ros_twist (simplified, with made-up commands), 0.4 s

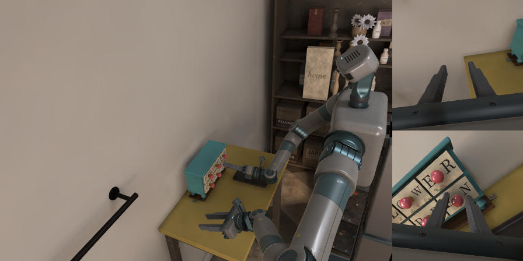R 657 -91 85, 100 1 0, 1 -69 -73, 37. L 512 429 230, 90 0 -43, 0 -100 0, 48. Base. Camera 54 1116 1199, 46 -71 -53, -87 -48 -11

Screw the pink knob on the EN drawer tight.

right_twist: {linear: {x: 0.001, y: 0.001, z: 0.000}, angular: {x: -2.22, y: -0.02, z: -0.03}}
right_gripper: {position: 0.037}
left_twist: {linear: {x: 0.000, y: 0.000, z: 0.000}, angular: {x: 0.00, y: 0.00, z: 0.00}}
left_gripper: {position: 0.048}
cmd_vel: {linear: {x: 0.000, y: 0.000}, angular: {z: 0.000}}
